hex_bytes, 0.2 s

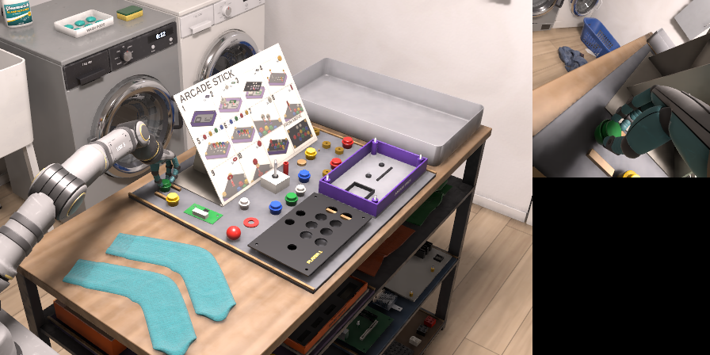R -253 984 1459, 0 100 0, 58 0 81, 19, tips 12 22 104, 18 54 106, 3 53 105. Base. Camera 1023, 0 55 83, 100 -1 0

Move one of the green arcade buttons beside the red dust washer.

800800800800800800F5B7FE8017F38007F37F3800800800800800800
